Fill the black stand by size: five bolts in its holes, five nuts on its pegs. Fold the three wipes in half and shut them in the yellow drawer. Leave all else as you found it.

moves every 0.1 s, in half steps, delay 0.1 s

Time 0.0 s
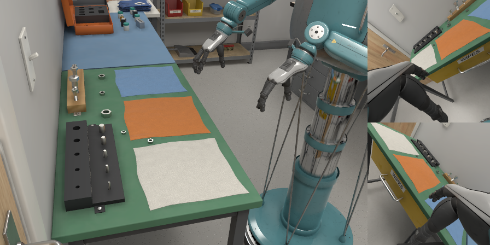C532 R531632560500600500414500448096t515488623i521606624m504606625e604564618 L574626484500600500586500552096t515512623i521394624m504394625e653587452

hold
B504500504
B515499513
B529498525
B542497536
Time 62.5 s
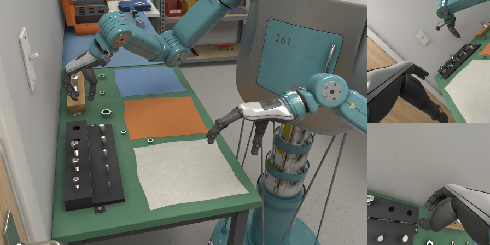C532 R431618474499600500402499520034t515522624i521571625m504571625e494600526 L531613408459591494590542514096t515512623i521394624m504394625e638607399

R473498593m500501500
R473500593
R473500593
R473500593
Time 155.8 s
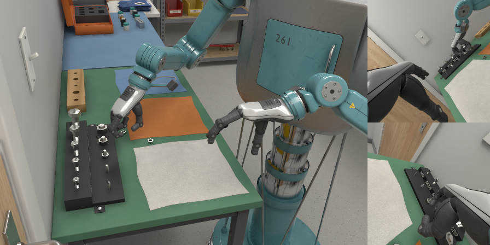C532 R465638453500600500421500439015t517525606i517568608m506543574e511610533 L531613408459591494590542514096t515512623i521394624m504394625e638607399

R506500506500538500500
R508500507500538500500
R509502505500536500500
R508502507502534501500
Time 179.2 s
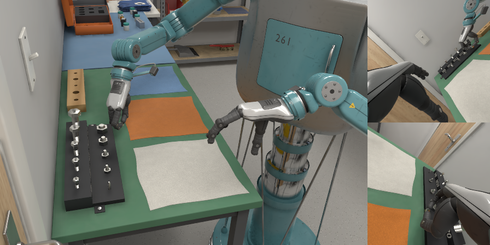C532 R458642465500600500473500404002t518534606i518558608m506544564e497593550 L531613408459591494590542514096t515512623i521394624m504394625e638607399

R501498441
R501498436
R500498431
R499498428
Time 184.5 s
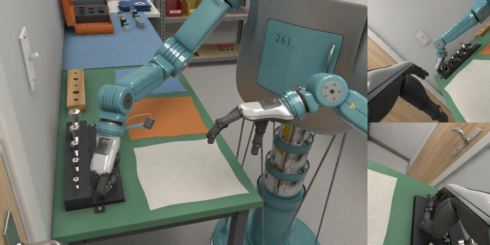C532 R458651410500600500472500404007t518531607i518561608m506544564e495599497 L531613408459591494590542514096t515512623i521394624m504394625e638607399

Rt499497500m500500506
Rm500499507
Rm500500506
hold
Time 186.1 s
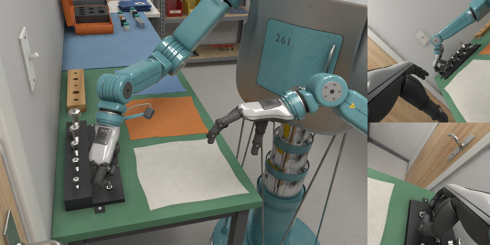C532 R458643410500600500472500404012t517528607i517566608m506543574e494597498 L531613408459591494590542514096t515512623i521394624m504394625e638607399

R521466521t500499500i500501500 L511506485504488493500
R526458531 L513508480505484491500
R530460537t500497500i500502500 L515508477506482490500
R534468542498500499500i500502500 L516510475507480488500
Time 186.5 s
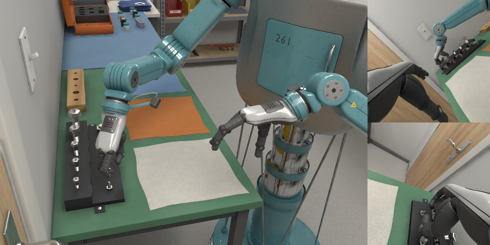C532 R463636415499600500472500404014t517527607i517567608m506543574e493599505 L533614404465593493590536524096t515512623i521394624m504394625e637608400

R535478547498502499500i500502500 L517510473507478488500
R536484555497506501500t500497500i500503500 L519510470505476487500
R536484559495508502500 L520512468506474485500
R535486563491512504500t499495500i499505500 L520514468506474485500
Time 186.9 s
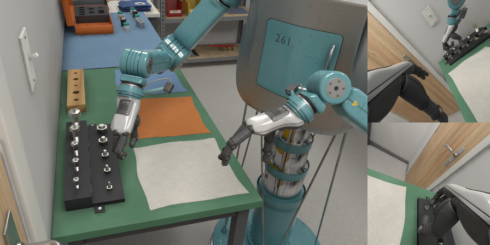C532 R472631428498600496468496405019t517523607i517571608m506543574e496602518 L538617397476597493587524543096t515512623i521394624m504394625e636609401

R534488567490516506500t499498500i499502500 L521512466506472485500
R532490570487520507500t499495500i499505500e544516584 L521512466509474484500
R529492571484522507500t500498500i500502500e555514586 L521512466509474484500
R526494572483522509500t499493502i499507502e564510586 L520512468506476485500
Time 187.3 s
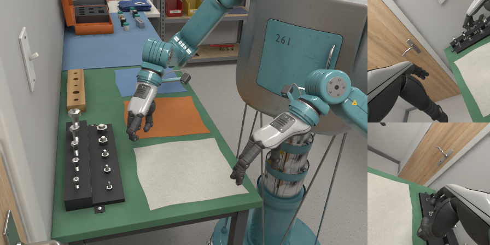C532 R477629440493599488457486411025t516519607i516575608m506543574e505605536 L543619391487599495580514558096t515512623i521394624m504394625e633609401

R524494571483524509500t500498500i500502500 L518512471505476487500
R522496567483524509500t499493506i499507506 L517510473507478488500
R520498562483524509500t499498502i499502501 L516510475506480490500
R517502555486522508500t499493508i500503507 L513508477504482489500
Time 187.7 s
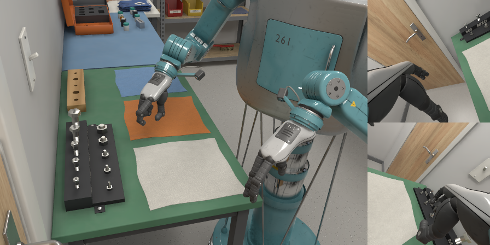C532 R481628454483596478444472422034t515513611i515581612m506543574e521606552 L547622385496600499571504571096t515512623i521394624m504394625e631609401

R513502546489518508500t500496506i500504506 L511506481503486490500
R505502528493512505500 L506504490503492495500
R501500510
Rt500499501
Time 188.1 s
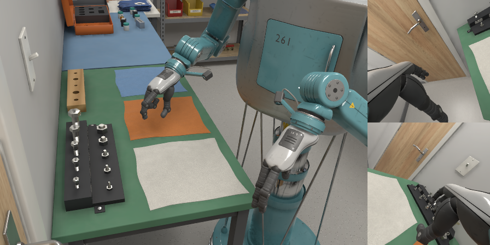C532 R483628460478594474438465430040t515509617i515585618m506543574e532605558 L548623383500600501566499575096t515512623i521394624m504394625e629609401

L500500500
hold
Ri500501501m500500501
Rt500495503i501506504m499501511
Rt500488506i503513506m498512532
Rt500483506i505514506m498541547
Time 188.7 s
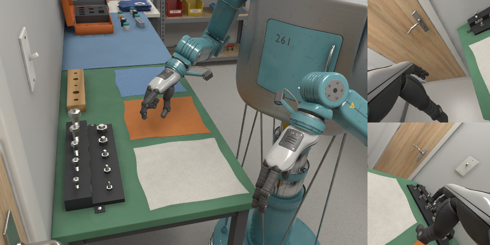C532 R483628460478594474438466430046t515505619i516590621m506543581e532605558 L548623383500600500566500575096t515512623i521394624m504394625e629609401

Rt497486503i505511503m499555539
Rt500492500m500546518
Rt500496499i501503499m500528502
Rm500513499
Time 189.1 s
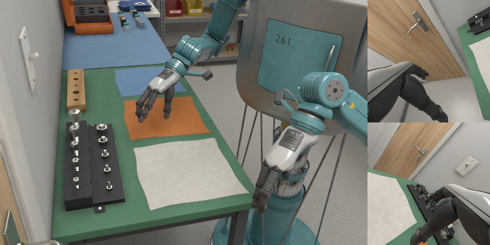C532 R483628460478594474438466430096t514489623i521602625m504597626e532605558 L548623383500600500566500575096t515512623i521394624m504394625e629609401

hold
B499502497
B494506488
B488513475
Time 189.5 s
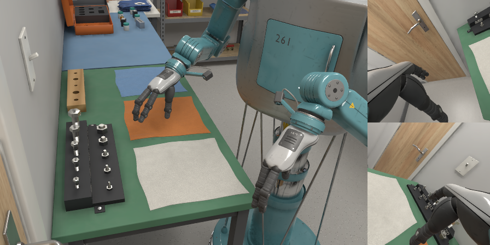C532 R483628461478594474437466430096t515487623i521603625m504606625e534605559 L548623383500600500566499575096t515512623i521394624m504394625e629609400

B483521461
B478528450
B474533441
B471537433
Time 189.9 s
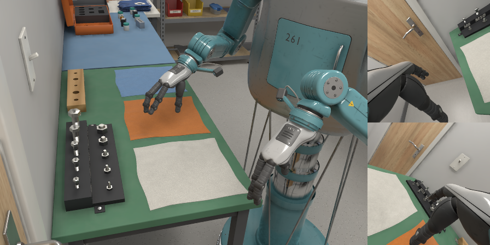C532 R494628475475594477429466438096t515487623i521603625m504606625e560605566 L548623389500600500575499566096t515512623i521394624m504394625e631609396

B469539428
L501500498 B468541426
B469541426
B470540428
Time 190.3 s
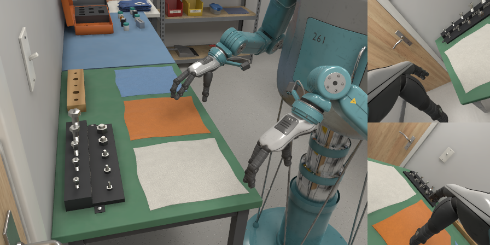C532 R516628495470594483417466455096t515487623i521603625m504606625e601605570 L550623400500600500588500548096t515512623i521394624m504394625e632609388

B472536433
B474532441
B478527451
B483521462
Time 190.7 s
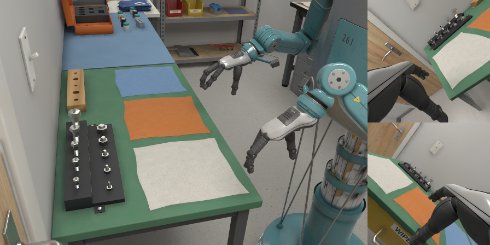C532 R541628510467594490410465474096t515487623i521603625m504606625e634605566 L555623409500600500596500528096t515512623i521394624m504394625e632609381

B489513474
B495506487
hold
hold
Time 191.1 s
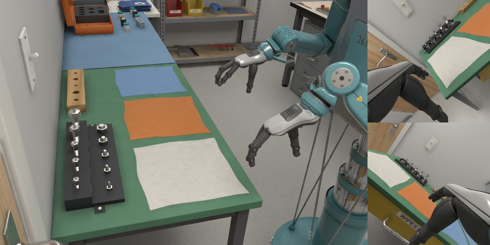C532 R546628512467594492409466478096t515487623i521603625m504606625e643605564 L555623411500600500597500524096t515512623i521394624m504394625e631609380

hold
hold
R503504502499500502500t501501501i500501500m500499500
R507510504499500506500t501504501i500499500
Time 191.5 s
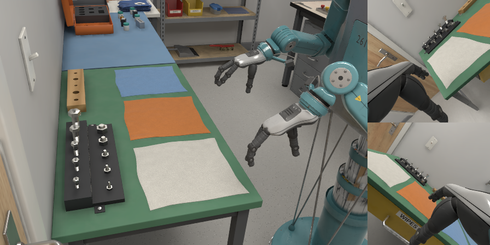C532 R546628512467594492409465478096t515487623i521603625m504606625e643605564 L555623411500600500597500524096t515512623i521394624m504394625e631609380

R509514505498500508500t500507502i500496501m500498500
R509516505497500510500t500505501i500497500m500495500
R506520506499500511500t500504501i500497501m500498500
R506522506498498512500t500505501i500497500m500498500
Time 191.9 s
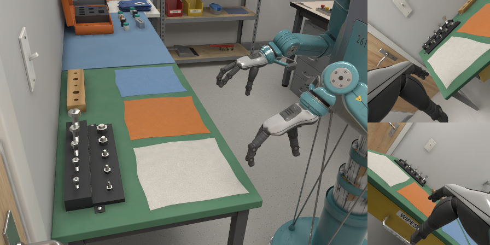C532 R548631513460591490411459479093t515493624i521600626m504602625e650604562 L555623411500600500597500524096t515512623i521394624m504394625e631609380

R507522504498498512500t500503500m500496500
R509526505498500512500t500500501i500499500m500499500
R506528506497500514500t500503501i500498500m500498500
R504530505496500516500t500501500i501497500m500496500
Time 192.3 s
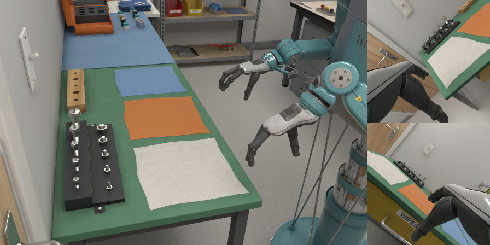C532 R549636514453587488415451479088t515496625i521598626m504600625e657603559 L555623411500600500597500524096t515512623i521394624m504394625e631609380

R504532505496500516500t500505499m500495500
R504534505497500514500t500506499i500497500m500493500
R503536504497500514500t500506499i500497500
R502538505496500516500t500502500i500494500m500495500
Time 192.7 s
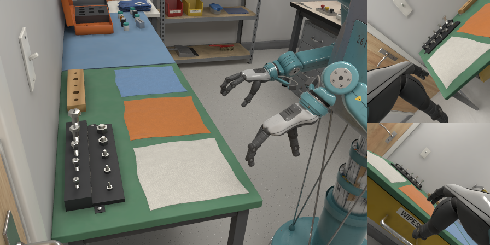C532 R549642515444581486421442480076t515503625i521593626m504594625e662604552 L555623411500600500597500524096t515512623i521394624m504394625e631609380

R500538504495500518500t500503500i500497500m500495500
R501538503496500516500t500503500i500495500m500495500
R499540502496500516500m500495500
R498542503497500517500t500505500i500495500m500495500
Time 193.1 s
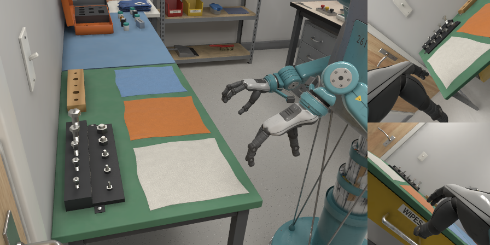C532 R549650516434574483429432482067t515506625i521588626m504588625e662607543 L555623411500600500597500524096t515512623i521394624m504394625e631609380

R495542504496500516500t500503500m500495500
R492542502496500516500t500505500i500495500m500495500
R490542501496500516500t500503500m500495500
R488542500497500514500t500506500i500494500m500495500
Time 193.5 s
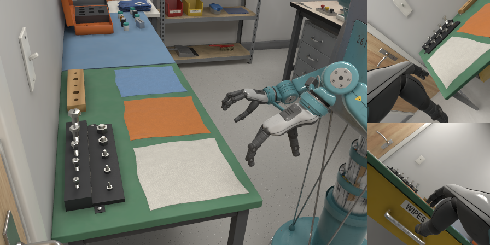C532 R548658516426564481438424484057t515511625i521583626m504582625e657611536 L555623411500600500597500524096t515512623i521394624m504394625e631609380

R489542499497500514500t500503500m500495500
R488540500498500512500t500503500i500495500m500495500
R487538499496500511500t500504500i500494500m500495500
R487534499497500510500i500494500m500495500
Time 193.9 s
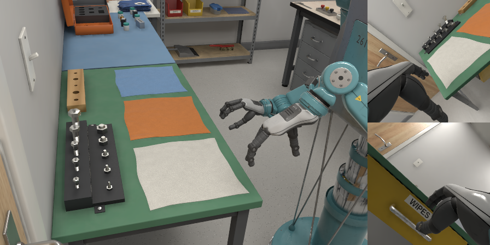C532 R545667516419555479447416486045t515515625i521576626m505575625e648615532 L555623411500600500597500524096t515512623i521394624m504394625e631609380

R489532499497500510500t500504500
R491526500498500508500t500505500
R494516499500500504500t500501500i500498500
Rt500505499i500496499m500498500
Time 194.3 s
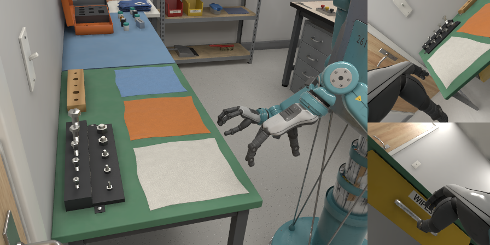C532 R543672516416550478452413488037t515520625i521572626m505572625e640617531 L555623411500600500597500524096t515512623i521394624m504394625e631609380

Rt500502500i500500499m499500500
Ri500501500
Rm500501500
hold
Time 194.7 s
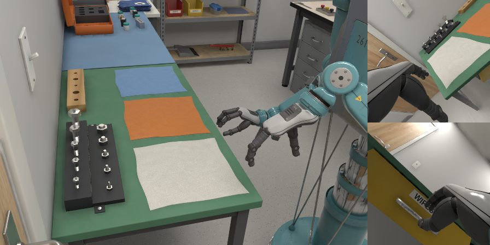C532 R542672516416550478452413488035t515522625i521572626m504572625e640617531 L555623411500600500597500524096t515512623i521394624m504394625e631609380

hold
R497502501
R496504500
R492506498
R490506497
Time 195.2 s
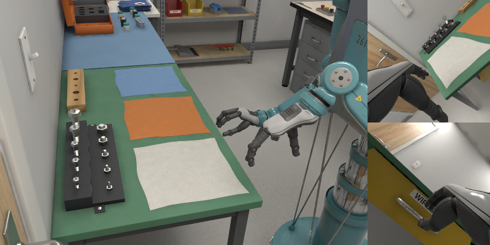C532 R542673516416550478452413488035t515522625i521572626m504572625e638617530 L555623411500600500597500524096t515512623i521394624m504394625e631609380

R489508499
R489508499
R492508498
R490506497
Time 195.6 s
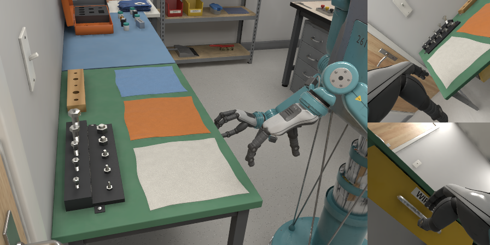C532 R540675515416550478452413488035t515522625i521571626m504572625e635618530 L555623411500600500597500524096t515512623i521394624m504394625e631609380

R490508497
R490508497
R489506499
R491506500
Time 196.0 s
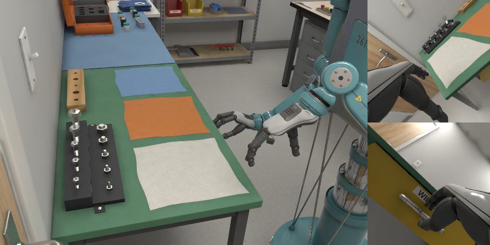C532 R538676515416550478452413488035t515522625i521571626m504572625e631618530 L555623411500600500597500524096t515512623i521394624m504394625e631609380

R490506497
R490508497
R492508498
R492504498
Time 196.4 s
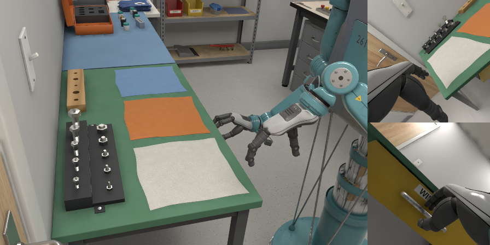C532 R536678514416550478452413488035t515522625i521571626m504572625e627618529 L555623411500600500597500524096t515512623i521394624m504394625e631609380

R496502500
hold
hold
Rt500503500i500497500m500498500
Rt500506500i500494500m500495500
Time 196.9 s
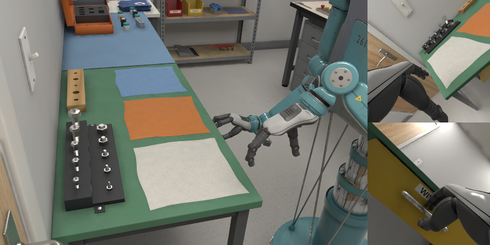C532 R535678514416550478452413488034t515522625i521571626m504572625e626618529 L555623411500600500597500524096t515512623i521394624m504394625e631609380

Rt500506500i500494500
Rt500506500i500494500m500495500
Rt500505500i500494500m500495500
Rt499505500i500494500m500495500
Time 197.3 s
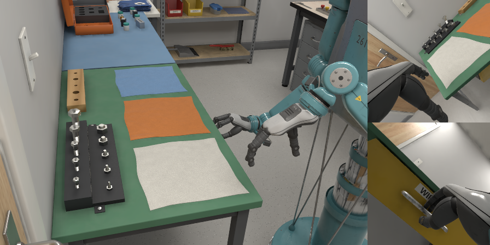C532 R535678514416550478452413488020t516530625i521563626m504565625e626618529 L555623411500600500597500524096t515512623i521394624m504394625e631609380

Rt499505500i500494500m500495500
Rt500505500i500493500m500495500
Rt500506500i500499500m500495500
Rt500506500i500500499m500494500
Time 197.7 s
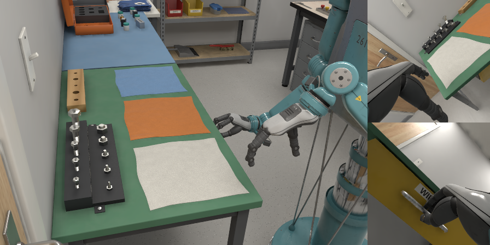C532 R535678514416550478452413488010t515535625i521559627m504560626e626618529 L555623411500600500597500524096t515512623i521394624m504394625e631609380

Rt500504499i500493498m500498499
Rt502515494i499484495m500494497
Rt503526488i498477491m500490494
Rt504531485i498475489m500488494
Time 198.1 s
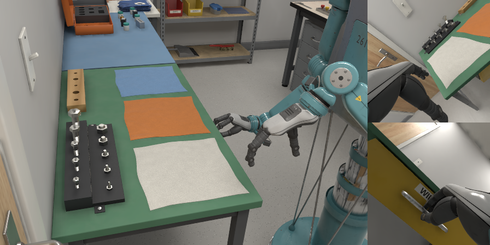C532 R535678514416550478452413487006t515537624i520558626m504559625e626618529 L555623411500600500597500524096t515512623i521394624m504394625e631609380

hold
Rt505530485i501475489
hold
hold
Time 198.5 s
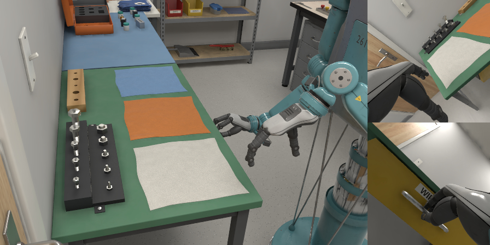C532 R535678514416550478452413488005t516538624i523557626m503559625e626618529 L555623411500600500597500524096t515512623i521394624m504394625e631609380

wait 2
R504502500
R509502500
R512500502
R515500502
R515500502
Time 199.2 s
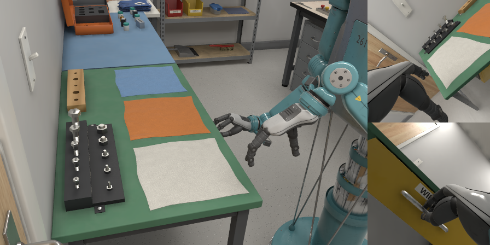C532 R536678514416550479452413488005t516538624i523557626m503559625e628618529 L555623411500600500597500524096t515512623i521394624m504394625e631609380

R517502503
R517502503
R517500503
R515500502
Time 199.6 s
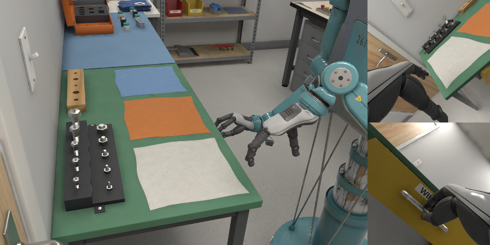C532 R538678515416550479452413488005t516538624i523557626m503559625e630618530 L555623411500600500597500524096t515512623i521394624m504394625e631609380

R515500502
R515500502
R517500503
R517502503
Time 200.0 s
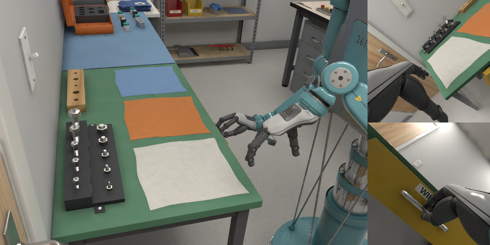C532 R541678516416550479452413488005t516538624i523557626m503558625e632618530 L555623411500600500597500524096t515512623i521394624m504394625e631609380

R517502503
R515500502
R515500502
R515500502
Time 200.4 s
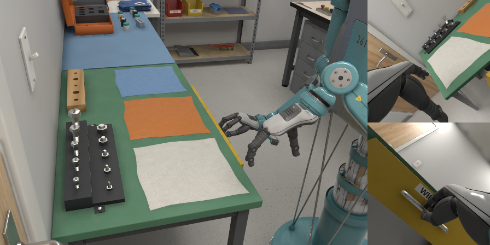C532 R543678516416550479452413488005t516538624i523557626m503558625e634618530 L555623411500600500597500524096t515512623i521394624m504394625e631609380

R517502503
R517502503
R517500503
R515500502
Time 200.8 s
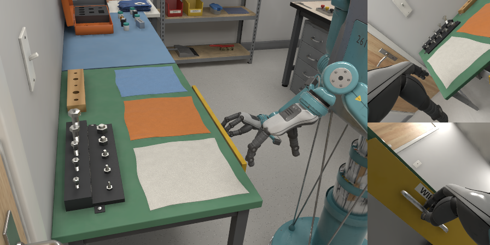C532 R546678517416550479452413488005t516538624i523557626m503559625e636617531 L555623411500600500597500524096t515512623i521394624m504394625e631609380

R515500502
R515500502
R517500503
R517500503
